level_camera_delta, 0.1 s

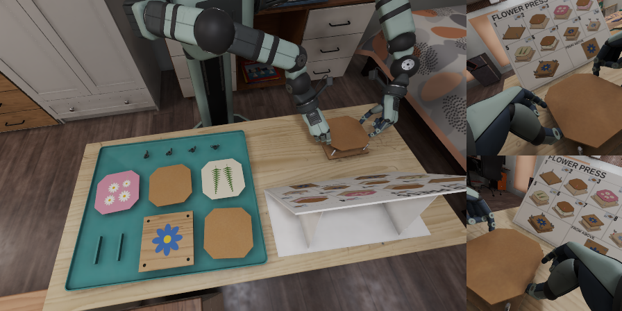R 279 568 416, 46 89 8, 17 1 -99, 29, tips 11 11 105, 12 68 106, 5 37 61, -9 34 54. L 423 568 442, -47 88 -9, -18 0 98, 29, tips 12 -10 104, 12 -68 105, 5 -36 61, -9 -34 55. Base. Camera 619, -3 85 52, 100 4 0

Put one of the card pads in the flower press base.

R500507500500500500499t501500500i500499500m500500500r500500500 L500506500500500500499t501499500i500500500m500500500r500500500 B500500500
